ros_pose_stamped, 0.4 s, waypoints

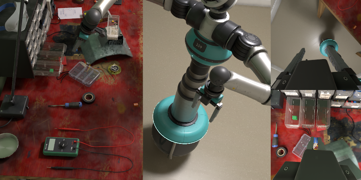R 446 -466 150, 29 -31 -91, -74 -67 0, 14. L 331 230 247, 0 0 -100, 0 -100 0, 80. Camera 1071 483 1274, -47 -39 -79, -72 69 8
right_pose: {position: {x: 0.4462, y: -0.4656, z: 0.1495}, orientation: {x: 0.893, y: -0.394, z: 0.200, w: 0.086}}
right_gripper: {position: 0.0138}
left_pose: {position: {x: 0.3310, y: 0.2297, z: 0.2465}, orientation: {x: 1.000, y: 0.000, z: 0.001, w: 0.002}}
left_gripper: {position: 0.0800}

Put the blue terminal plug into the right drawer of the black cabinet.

right_pose: {position: {x: 0.4938, y: -0.5544, z: 0.1500}, orientation: {x: 0.899, y: -0.376, z: 0.205, w: 0.087}}
right_gripper: {position: 0.0002}
left_pose: {position: {x: 0.3315, y: 0.2299, z: 0.2464}, orientation: {x: 1.000, y: 0.000, z: 0.000, w: 0.002}}
